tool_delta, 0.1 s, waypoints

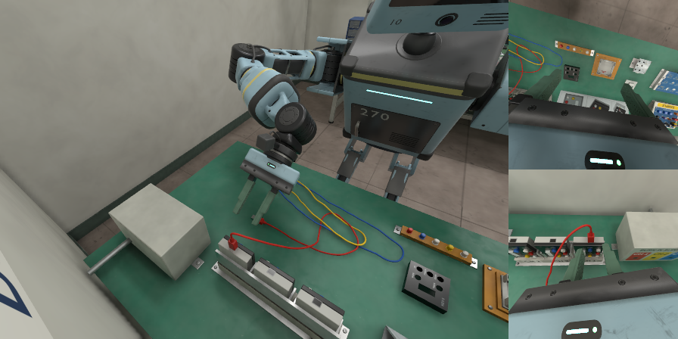R -30 379 297, -51 60 -62, -85 -23 48, 34. L 482 250 263, 0 100 0, 81 0 -58, 110. Base. Camera 536, -3 66 75, 100 4 0

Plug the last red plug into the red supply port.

R475496474502472449500 L500500500 B500500500
